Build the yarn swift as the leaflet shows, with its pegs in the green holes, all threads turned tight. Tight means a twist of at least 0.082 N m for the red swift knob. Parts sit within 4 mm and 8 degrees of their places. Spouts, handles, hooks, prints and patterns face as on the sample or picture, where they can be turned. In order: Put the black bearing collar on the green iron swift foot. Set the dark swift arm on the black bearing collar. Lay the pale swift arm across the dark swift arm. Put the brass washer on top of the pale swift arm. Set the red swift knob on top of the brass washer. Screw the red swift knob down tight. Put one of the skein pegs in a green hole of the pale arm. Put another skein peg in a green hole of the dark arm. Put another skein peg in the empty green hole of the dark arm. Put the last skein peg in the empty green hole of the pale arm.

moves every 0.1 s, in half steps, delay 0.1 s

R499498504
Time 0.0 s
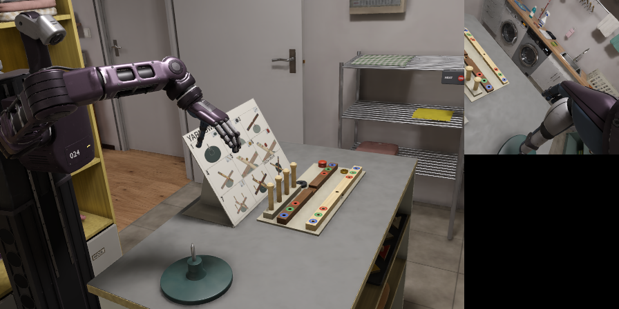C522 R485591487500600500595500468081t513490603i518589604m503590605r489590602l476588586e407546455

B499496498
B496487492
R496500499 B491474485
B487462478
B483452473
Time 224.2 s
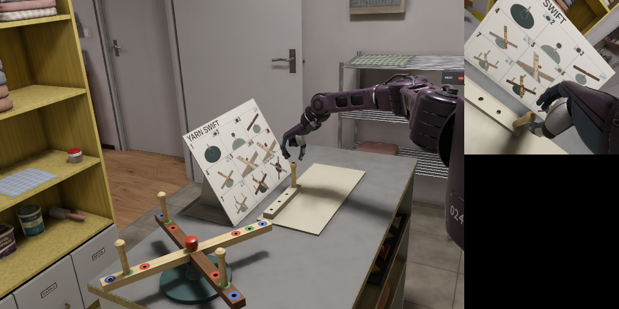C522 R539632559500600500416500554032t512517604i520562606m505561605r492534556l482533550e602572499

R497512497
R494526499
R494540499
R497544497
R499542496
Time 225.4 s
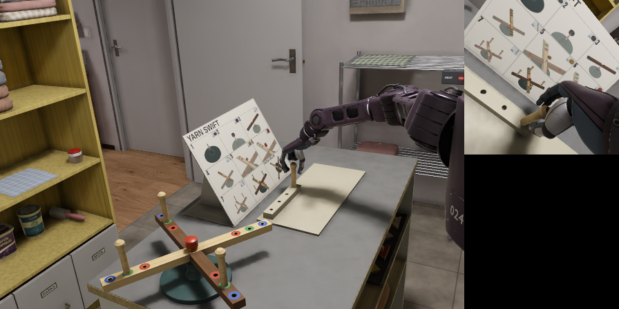C522 R538643559500600500416500554032t512517604i520562606m505561605r492534556l482533550e598578499

hold
R501498496t501505500i500494500m500495500
R503498497
Rt500505500i500494500m500495500
Rt500504500i500494500m500495500
Rt500504500i500494500m500495500
Rt500504500i500494500m500495500
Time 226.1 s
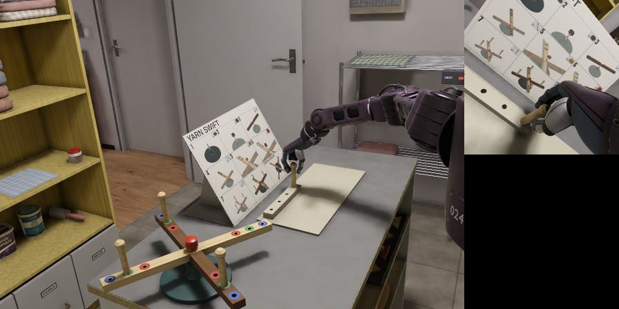C522 R538643559500600500416500554018t513523604i520554606m505554605r492534556l482533550e599578499

Rt500504500i500493500m500495500
Rt500504500i500493500m500495500
Rt500499500m500495500
Rt500505499i499497499m500498499
Rt501512496i499496497m500497497r500500498l500500499
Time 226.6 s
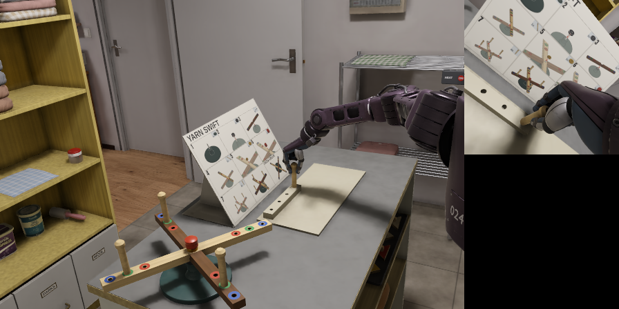C522 R538643559500600500416500554010t512524605i520546606m505548606r492534556l482533550e599578499

Rt502519494i499494497m500496497l500500498
Rt502517494m500494497r500500497
Rt502515495i498492497m500492497l501500498
Rm499491496r500500498l501500498
R498496498r500500498
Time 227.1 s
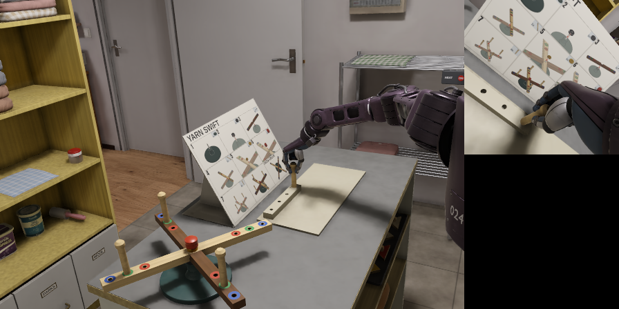C522 R538643559500600500416500554007t513528604i521546606m506550605r492533553l483533548e599578499

R498484498
R499468496r500500498l500500498
R498450489
R494438480500498500500
R480436453500492500500r500501498l500501498
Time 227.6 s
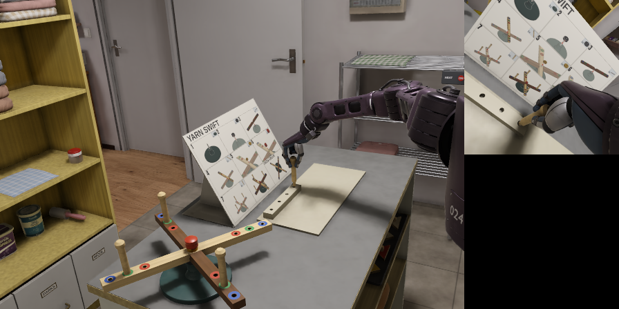C522 R538637559500600500416500554007t513528604i520546605m504549605r492533550l483533545e600575499

R466442423500486500500
R454452402500482500500
R450462393500482500500
R449470388500480500500r499501499l500501500
R449474388498480502500e507490497
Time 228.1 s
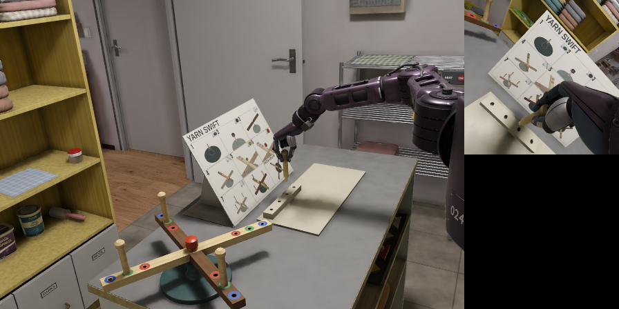C522 R529625539500600501410500544007t513528604i520546605m504549605r492534548l482534543e607566498

R449474388498480502500e498494502
R449474388498480500500e487496503
R449476388500480500500e478496505
R449476390500480500500e472498508
R449474390500480500500e463500508
